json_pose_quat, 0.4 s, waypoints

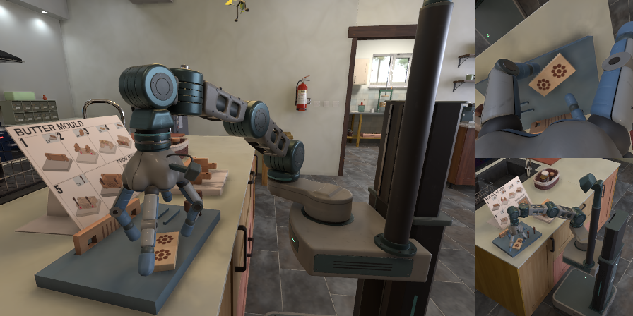R 464 325 80, 0 0 -100, 97 24 1, 73, tips 0 -46 157, 124 0 138, 0 46 157, -124 0 138. Base. Camera 283 723 323, 8 -97 -24, -100 -8 0
{"arm": {"position": [0.464, 0.325, 0.080], "rotation": [0.002, 0.618, 0.786, 0.002], "gripper": 0.073, "thumb": [0.000, -0.046, 0.157], "index": [0.124, 0.000, 0.138], "middle": [0.000, 0.046, 0.157], "ring": [-0.124, 0.000, 0.138]}, "base": [0.000, 0.000, 0.000]}

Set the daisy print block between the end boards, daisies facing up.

{"arm": {"position": [0.464, 0.323, 0.043], "rotation": [0.000, 0.618, 0.786, -0.002], "index": [0.124, 0.000, 0.139], "ring": [-0.124, 0.000, 0.139]}}
